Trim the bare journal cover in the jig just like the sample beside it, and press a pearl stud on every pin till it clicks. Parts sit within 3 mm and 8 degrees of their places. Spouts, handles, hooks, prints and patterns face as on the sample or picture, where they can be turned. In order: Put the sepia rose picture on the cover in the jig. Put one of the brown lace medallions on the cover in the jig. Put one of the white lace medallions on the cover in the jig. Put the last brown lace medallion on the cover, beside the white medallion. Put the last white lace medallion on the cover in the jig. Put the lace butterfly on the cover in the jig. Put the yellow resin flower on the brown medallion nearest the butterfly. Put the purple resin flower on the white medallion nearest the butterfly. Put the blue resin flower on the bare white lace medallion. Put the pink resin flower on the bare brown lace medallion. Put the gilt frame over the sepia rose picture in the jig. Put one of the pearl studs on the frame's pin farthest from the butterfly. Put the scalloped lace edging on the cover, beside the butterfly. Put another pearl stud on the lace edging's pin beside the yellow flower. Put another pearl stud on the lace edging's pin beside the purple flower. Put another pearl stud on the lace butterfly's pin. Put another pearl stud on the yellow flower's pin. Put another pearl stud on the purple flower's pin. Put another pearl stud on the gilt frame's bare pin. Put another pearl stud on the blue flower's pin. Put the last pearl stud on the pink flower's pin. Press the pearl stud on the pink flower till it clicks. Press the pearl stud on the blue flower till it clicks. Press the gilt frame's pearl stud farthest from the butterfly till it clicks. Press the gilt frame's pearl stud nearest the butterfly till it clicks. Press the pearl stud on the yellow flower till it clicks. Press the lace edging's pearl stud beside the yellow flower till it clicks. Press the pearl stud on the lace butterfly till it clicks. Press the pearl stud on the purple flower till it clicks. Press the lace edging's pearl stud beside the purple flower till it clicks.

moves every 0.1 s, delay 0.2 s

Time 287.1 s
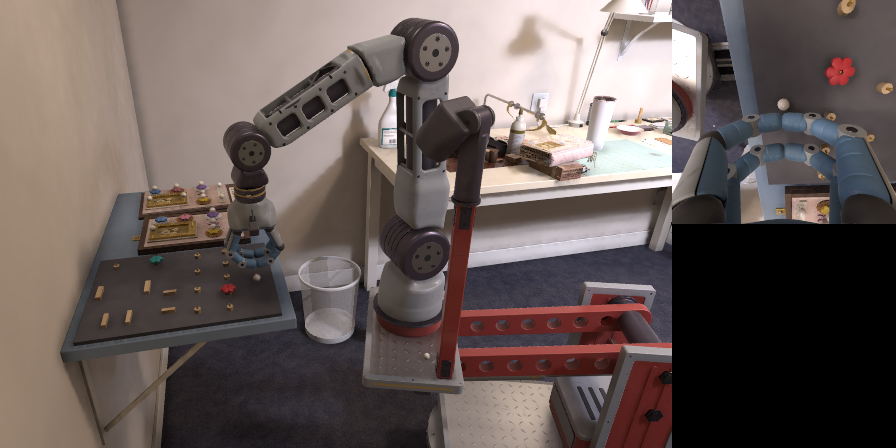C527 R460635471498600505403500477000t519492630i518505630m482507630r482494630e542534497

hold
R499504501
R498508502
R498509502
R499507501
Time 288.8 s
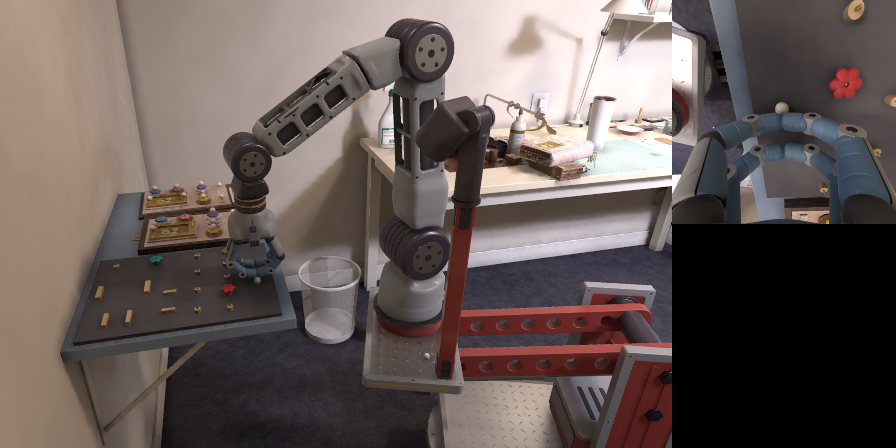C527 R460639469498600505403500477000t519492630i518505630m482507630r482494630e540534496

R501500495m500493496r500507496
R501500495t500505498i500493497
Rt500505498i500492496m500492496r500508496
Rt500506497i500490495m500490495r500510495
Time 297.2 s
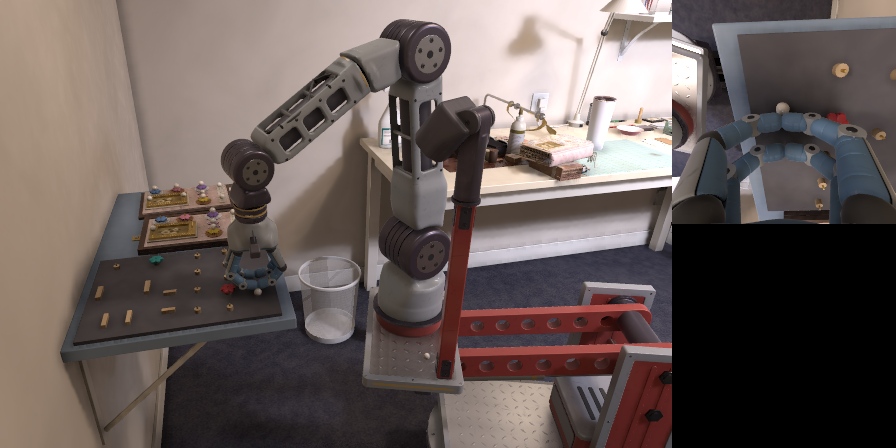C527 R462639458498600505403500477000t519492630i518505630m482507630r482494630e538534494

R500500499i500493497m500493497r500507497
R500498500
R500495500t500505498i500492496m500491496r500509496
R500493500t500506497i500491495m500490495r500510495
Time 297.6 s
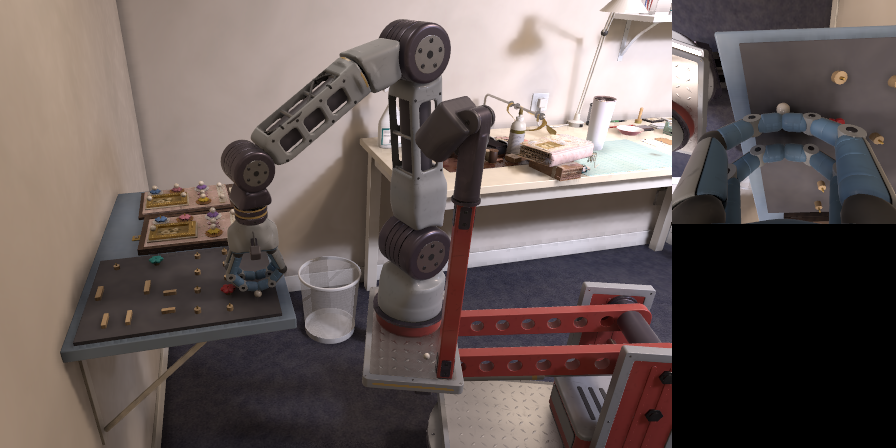C527 R462639457498600505403500477000t519493630i518505630m482506629r482494629e537534494

R500492501t500507496i500489494m500489494r500511494
R500493505t500508495i500488492m500487492r500513492
R499494509t500509494i500486491m500485491r500515491
R499497507t499510494i500485490m500484490r500516490
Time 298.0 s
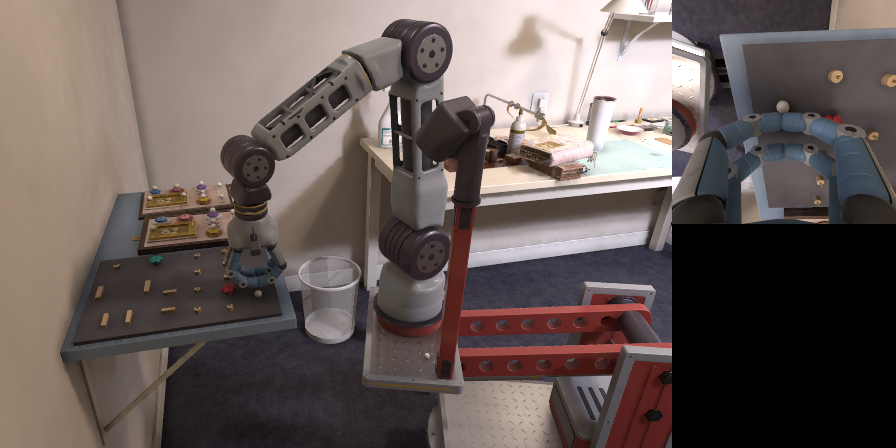C527 R462637457498600505403500477000t519493630i518504630m482506630r482495630e539534494

hold
Rt500508495i500488492m500487491r500513491
Rt500503498i500495497m500493496r500507496
Rt500500499i500499499m500497498r500503498
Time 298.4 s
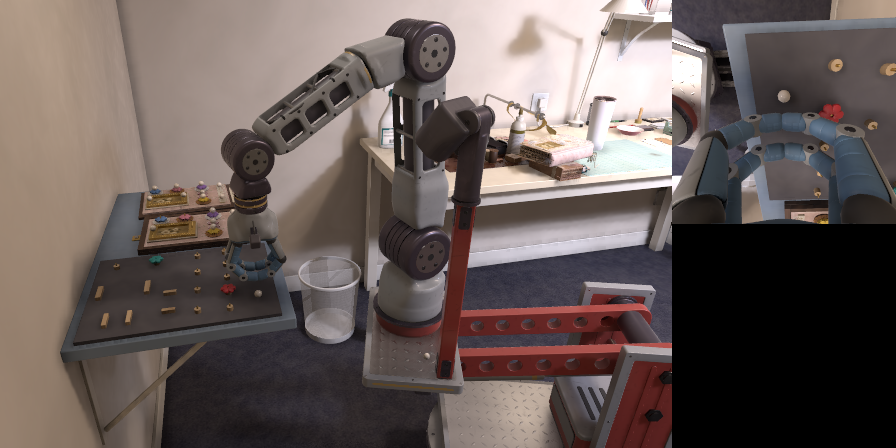C527 R462635459498600505403500477000t518493630i518504630m482506631r482495631e540534495

Rt500500499r500502498
Rt500500499m500498498
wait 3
R500498499503500500500r500502498
R500497497505500501500t500498499i500502499m500501499r500498499
R501498493508500502500t500493500i500509500m500508500r500492500
R502499491510500502500t500491501i500513501m500512501r500488501
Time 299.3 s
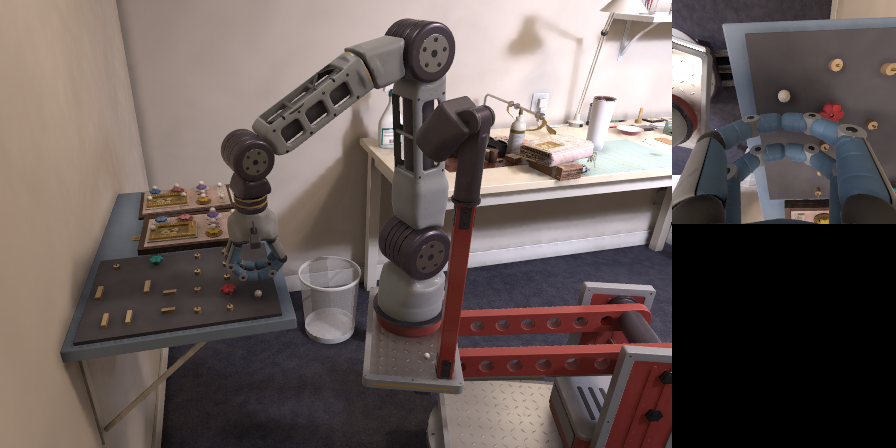C527 R462635459498600507403500477000t518492630i518505630m482507630r482494630e540534495

R502502490510499502500m500510501r500490501
R502504492509500502500
R501505496506500502500t500499500i500502500m500501500r500498500
R501504498503500501500
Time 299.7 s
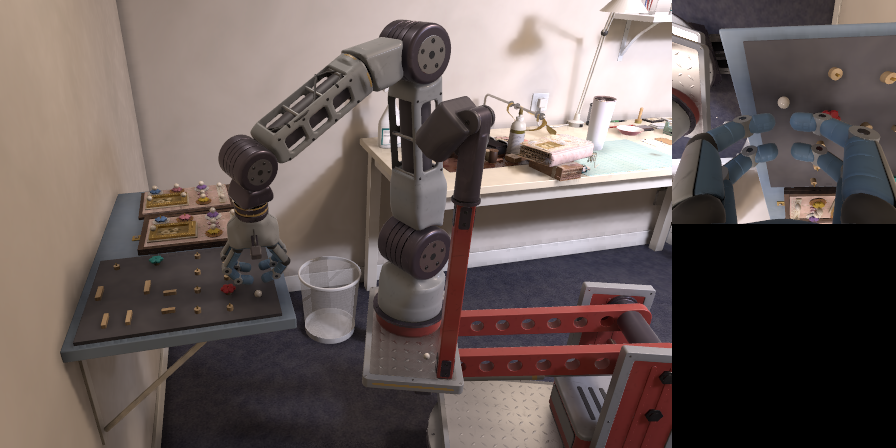C527 R462634456495598519403500476017t518483631i518516631m482516631r482484631e537535492

Rr500501500
R500500500t500501500i500499500
hold
Rt500501500m500499500r500501500
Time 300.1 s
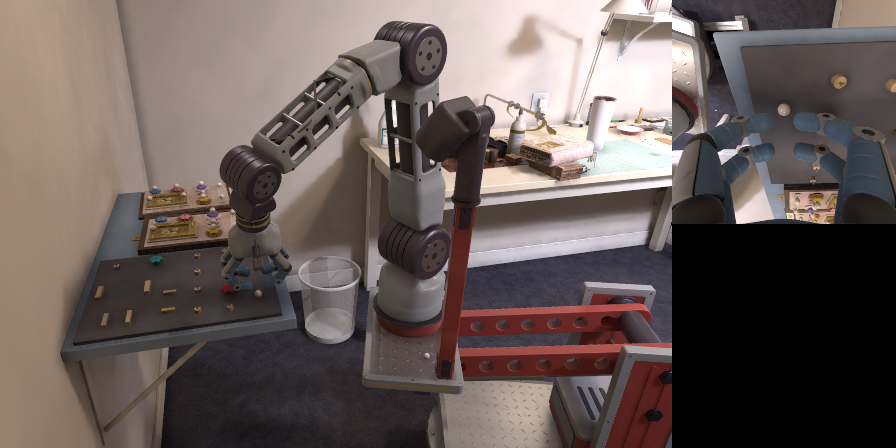C527 R463636455494597525403500476020t518482631i518518631m482518631r482482631e535535490

hold
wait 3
R500505500
R500510500
R500511500
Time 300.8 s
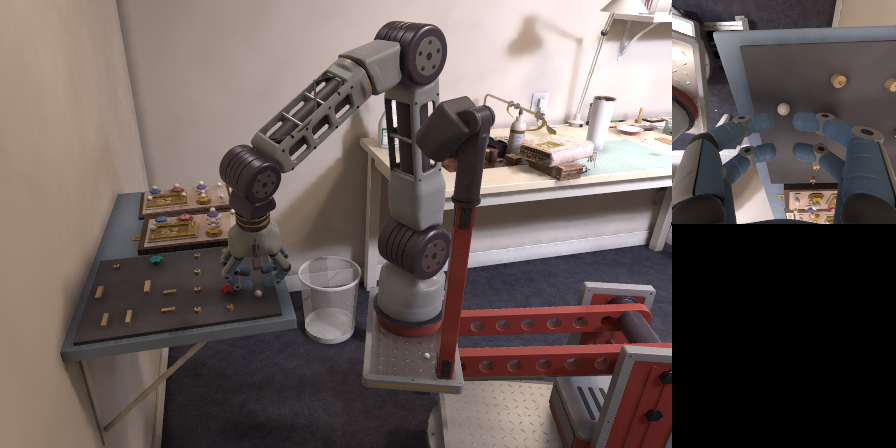C527 R463636455494597525403500476018t518483631i518517631m482517631r482483631e535535490

R500508500
R499505500
R500503500
R500502500
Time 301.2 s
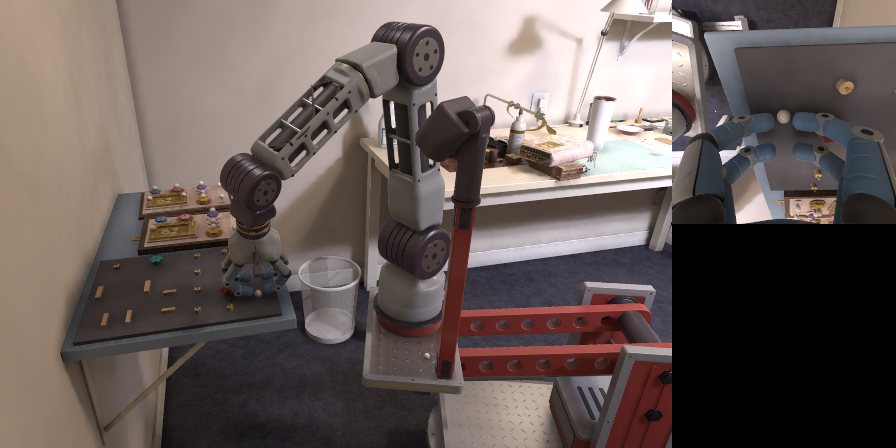C527 R463640455494597525403500476018t518483631i518517631m482517631r482483631e534535489

hold
hold
hold
hold
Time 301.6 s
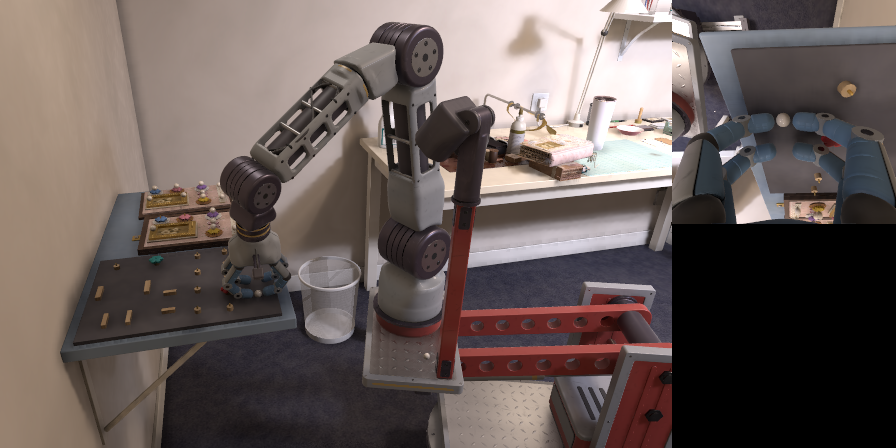C527 R462641455494597525403500476018t518483631i518517631m482517631r482483631e533535489

Rt500503500i500496500m500496500r500504500
R500501500t500505500i500495500m500495500r500505500
Ri500495500m500495500r500505500
Rt500504500i500496500m500496500r500504500
Rt500500499i500497499m500498499r500502499
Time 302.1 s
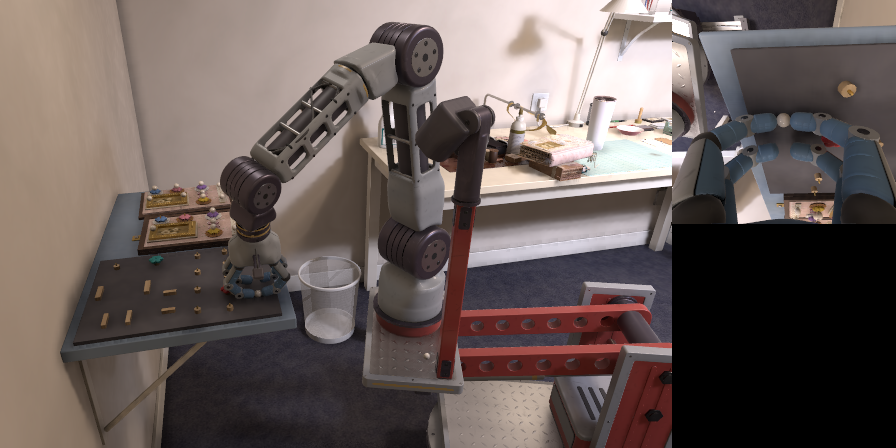C527 R462641455494597525403500476011t518487631i518514631m482513631r482487631e533535489

Rt500501498i500496497m500498498r500502498
Rm500498498
Rt500503499i500495498m500497499r500503499
hold
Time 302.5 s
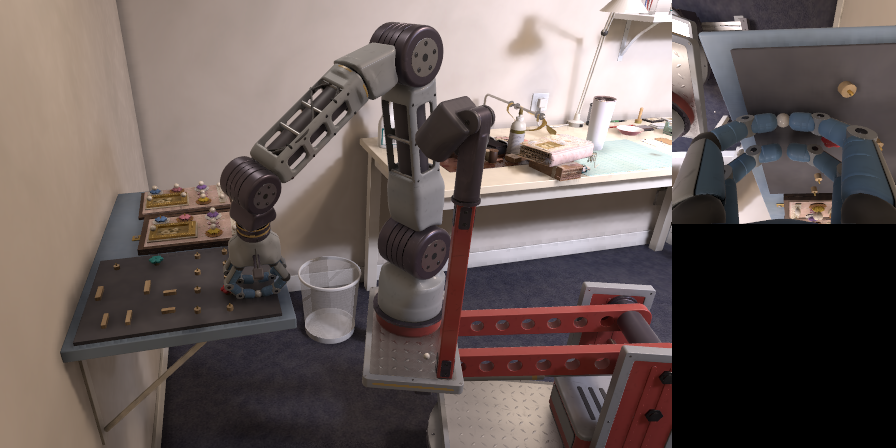C527 R462641455494597525403500476010t518487630i518512630m482510629r482490629e533535489

hold
hold
hold
R500495500
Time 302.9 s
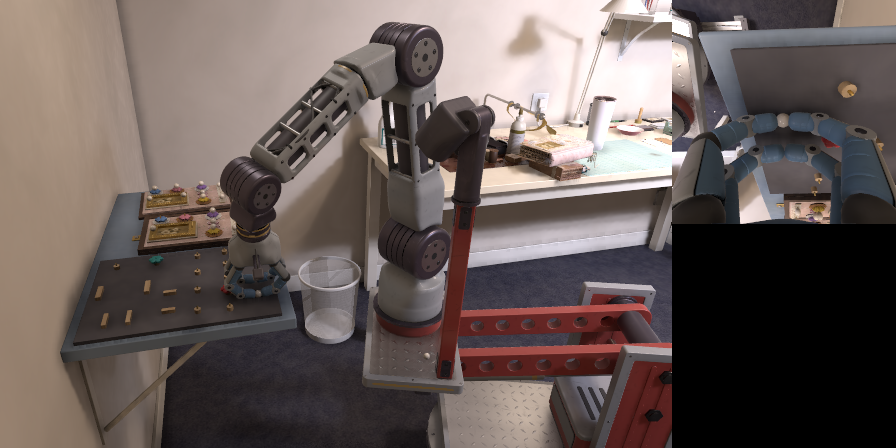C527 R462641455494597525403500476009t518487630i518512630m482508629r482492629e533535489

R500489500
R500480500
R498474502
R489475514501497500500
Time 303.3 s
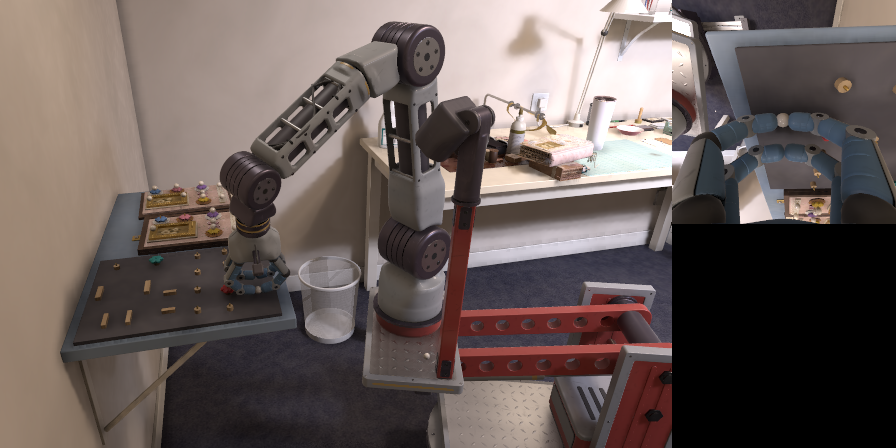C527 R462638455494597525403500476009t518487631i518512631m482508629r482492629e534535490

R479481527501493500500
R472490537500491500500
R468496541500490500500
R466499544500490501500
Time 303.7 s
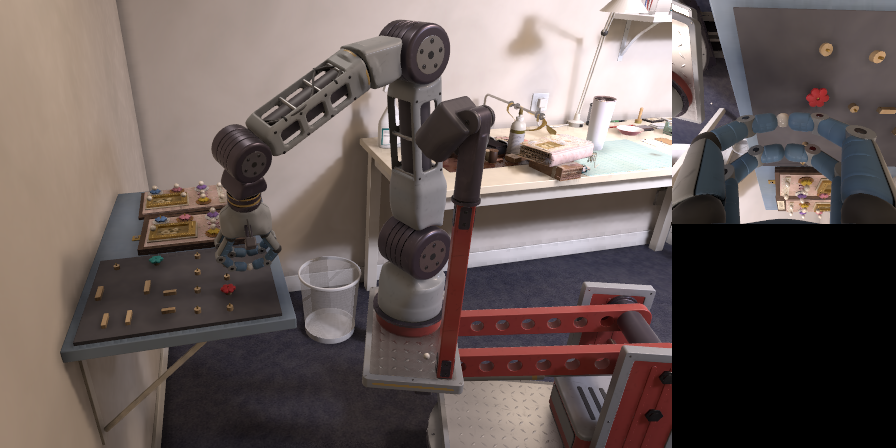C527 R457628463492597525405500470009t518487631i518512631m482508629r482492629e537535493

R465500544501490501500
R466500544501490501500
R466501543501490500500
R466500544500490501500
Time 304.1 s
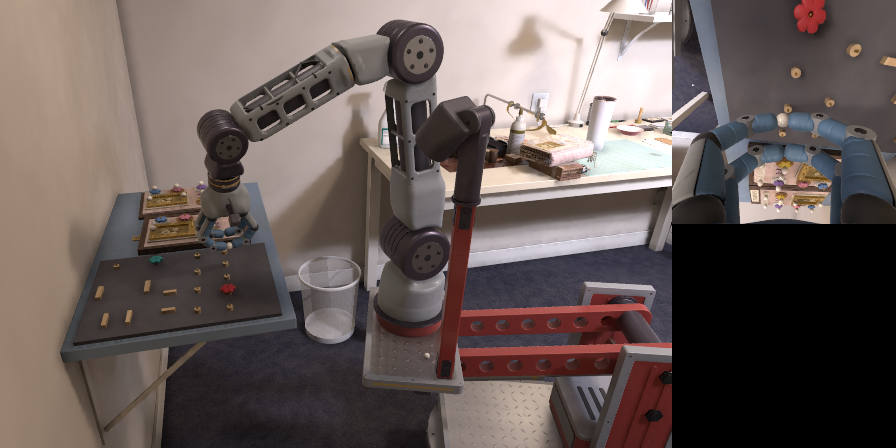C527 R443628481489597523410500457009t518487631i518512631m482508629r482492629e535535494

R465500544500490501500
R466499544501490501500
R466500543501490500500
R467500541501491501500
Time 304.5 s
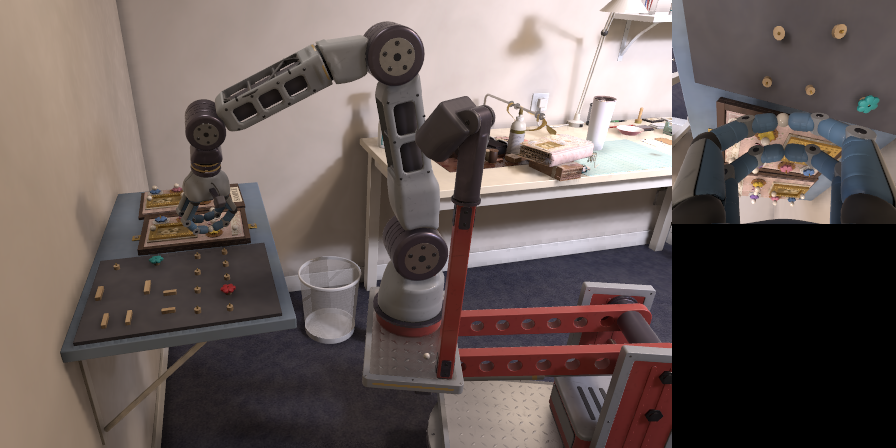C527 R428628500486597521417500444009t518487631i518512631m482508629r482492629e527536496

R470502538500492501500
R478507529500493501500
R485512519501495501500
R493511509501497500500
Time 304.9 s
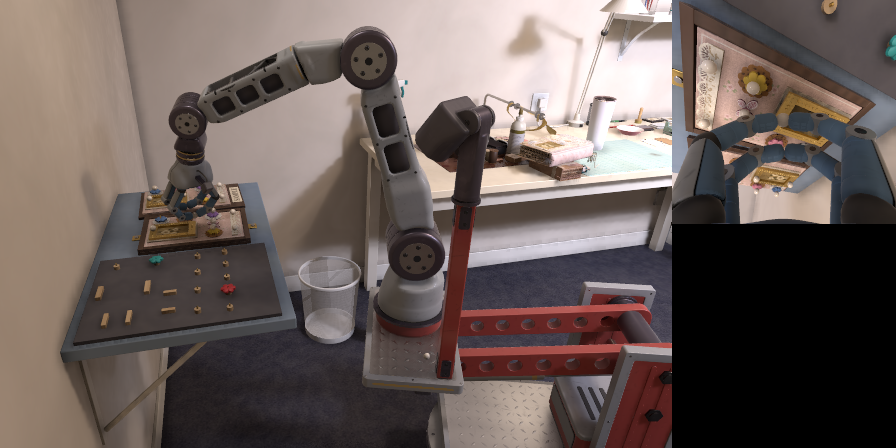C527 R415628517483597519425500434009t518487631i518512631m482508629r482492629e517538500

R498508503
R500504500
hold
hold
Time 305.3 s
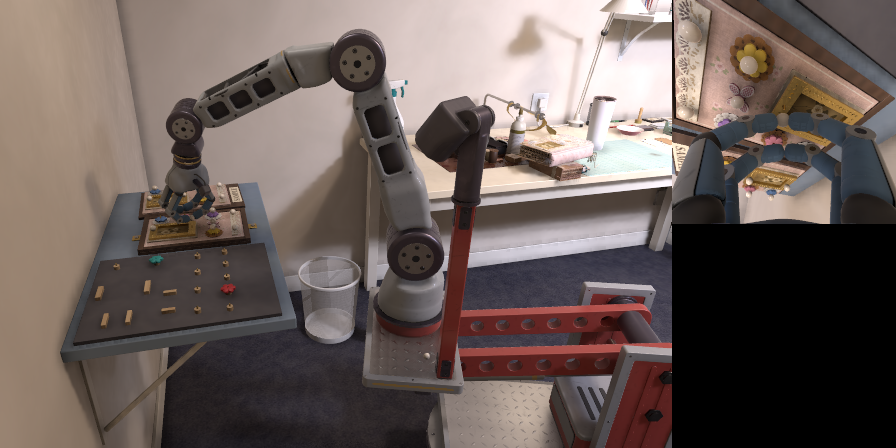C527 R413632521482597519428500431009t518487631i518512631m482508629r482492629e512540501

hold
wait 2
R500501499
R500503499
R499505499
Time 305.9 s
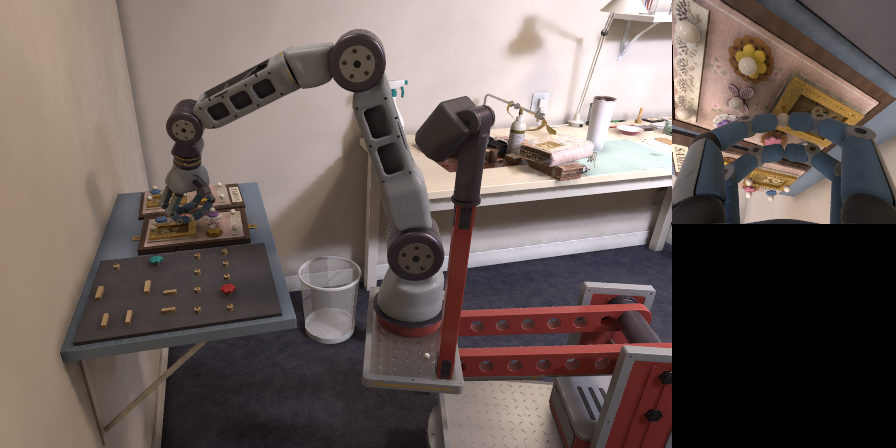C527 R413633521482597519428500431009t518487631i518512631m482508629r482492629e512540501

R499505500
R500505500
R500505500
R500505500
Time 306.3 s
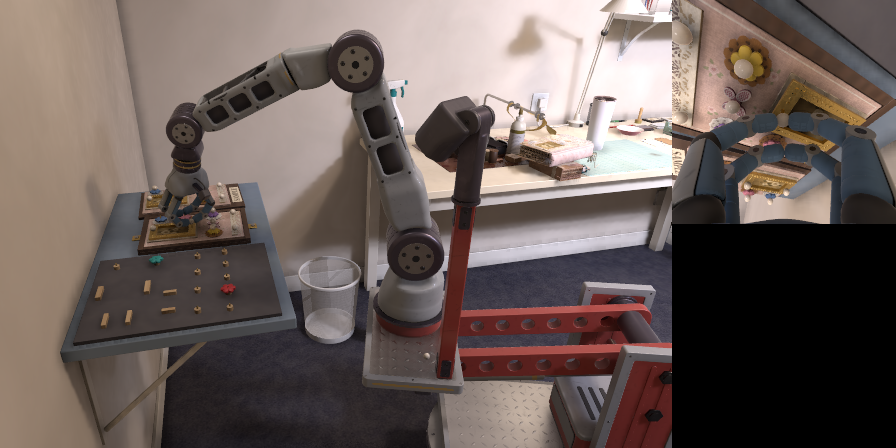C527 R412635520482597519428501431009t518487631i518512631m482508629r482492629e512540501

R500505500
R500503500
R500502500
hold
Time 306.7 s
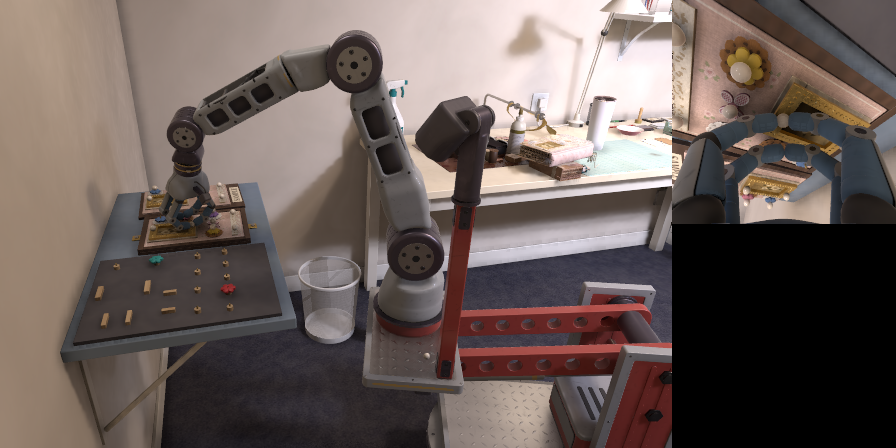C527 R413636520482597519428501431009t518487630i518512631m482508629r482492629e511540501

hold
Ri500497499
R500500500t500501500i500499500
Rt500499500i500501500
Rm500501500r500499500
Rt500499500i500501500m500502500r500498500
Rt500499500i500501500
Rt500496500i500503500m500504500r500496500
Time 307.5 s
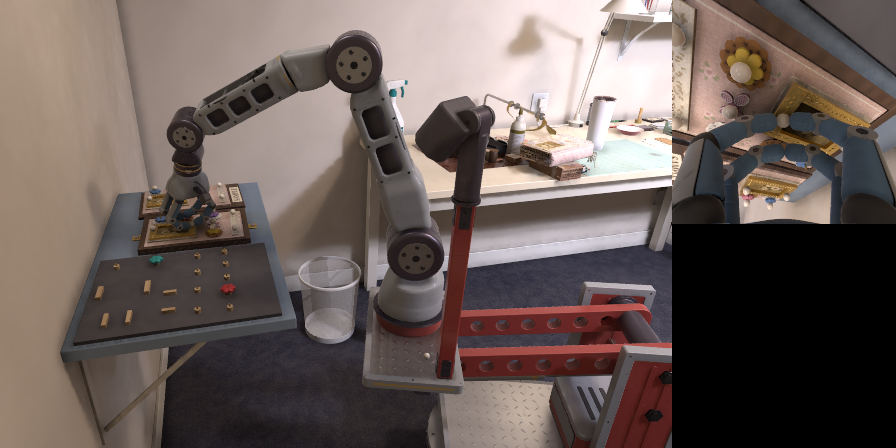C527 R413636520482597519428500431012t518486630i518513631m482508629r482492629e511540501

Rt500496500i500503500
R500499500t500498500m500504501r500496501
R500497500t500501500m500504501r500496501
R500490500m500504501r500496501
R500485500m500503501r500497501
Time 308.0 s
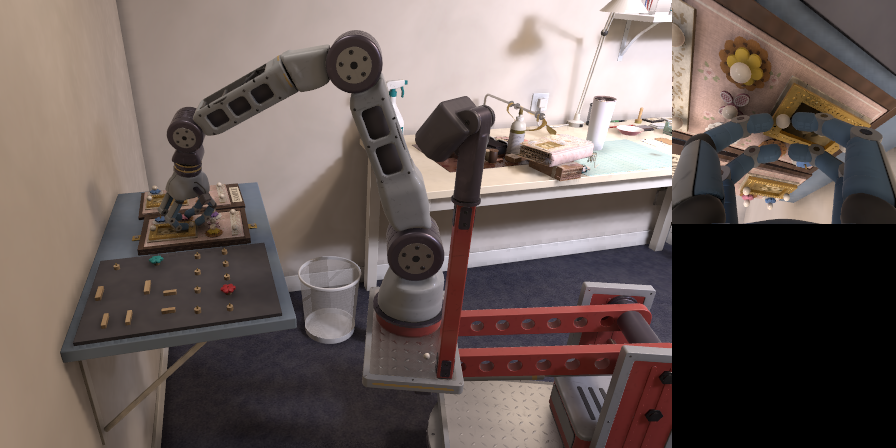C527 R413637520482597519428501431018t518482630i518516631m482512629r482488629e511540501

R500488500
hold
hold
hold
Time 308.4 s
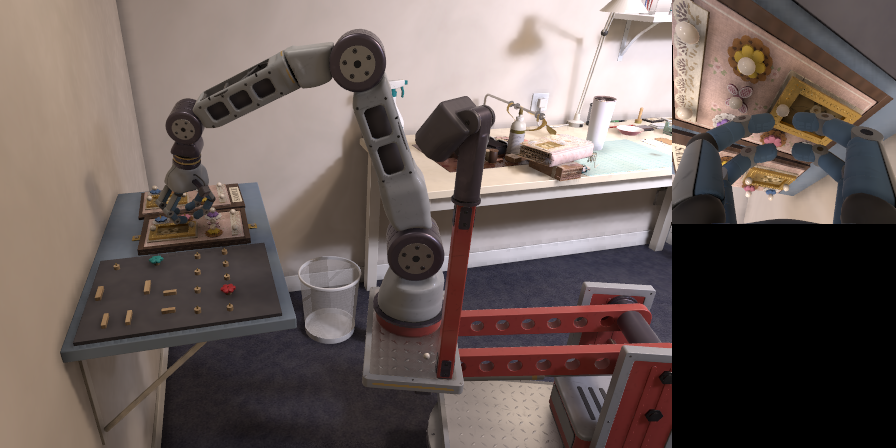C527 R413632520482597519428500431017t518484630i518517631m482516630r482484630e512540501

R500499500
R500496500e500495500
R500491500e500490500
R500486500e500484500
R500482500e500480500
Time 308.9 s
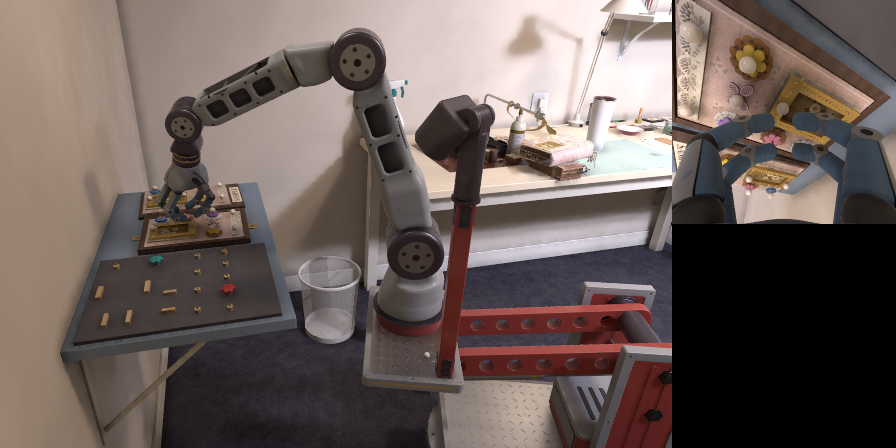C527 R413631520482597519428500431017t518484630i518517631m482516630r482484630e512539501

R500477500e501477500
R500473500e502477500
R500474500e502478500
R500478500e501479500
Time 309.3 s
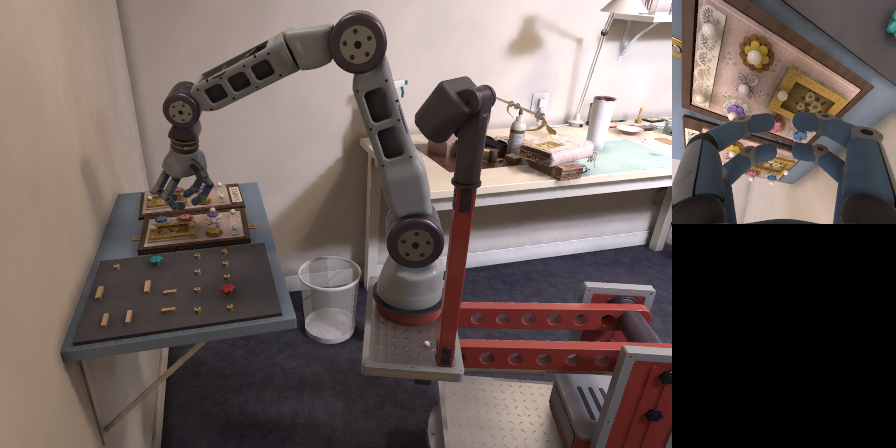C527 R412622520482597519428500431017t518484630i518517631m482516630r482484630e512531501

R500480500e501479500
R500479500e501479500
R500480500e501479500
R501479500e501479500
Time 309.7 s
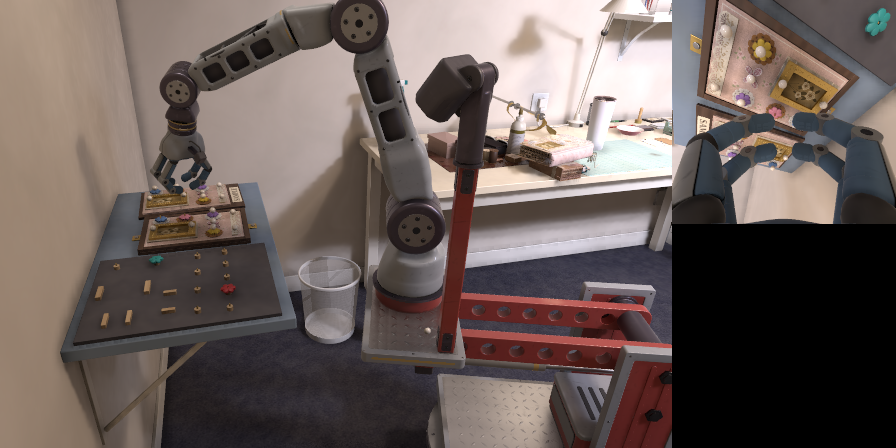C527 R413612520482597519428500431017t518484630i518517631m482516630r482484630e513522501

R501480500e501479500
R500479500e501479500
R500480500e500479500
R500478500e501479500
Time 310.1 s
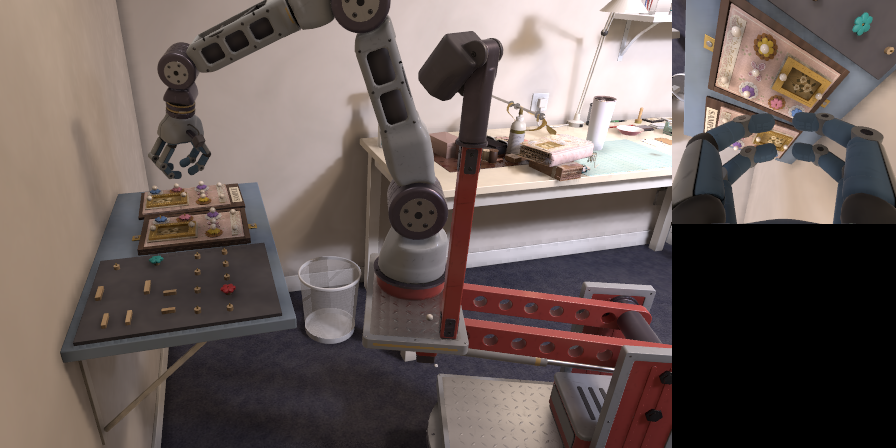C527 R413603520482597519428500431017t518484630i518517631m482516630r482484630e513513501

R500478500e501479500
R500478500e502479500
R501480500e501480500
R500480500e501480500
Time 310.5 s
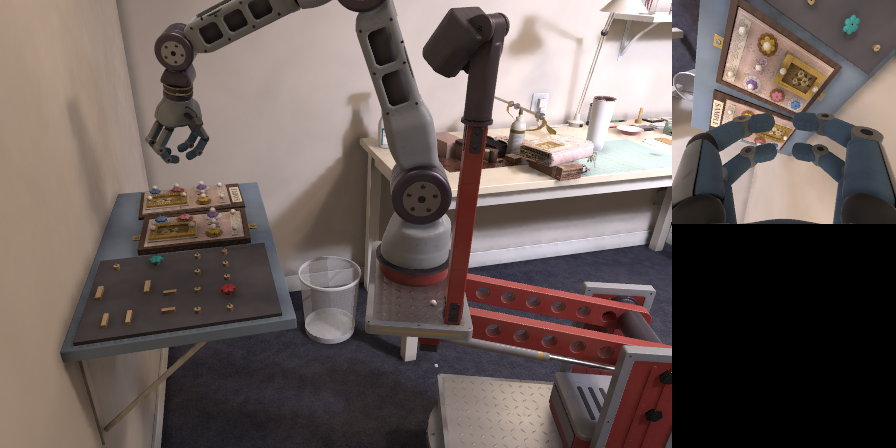C527 R413594520482597519428500431017t518484630i518517631m482516630r482484630e513504501

R500479500e501480500
R500479500e501480500
R500479500e501480500
R500477500e502480500
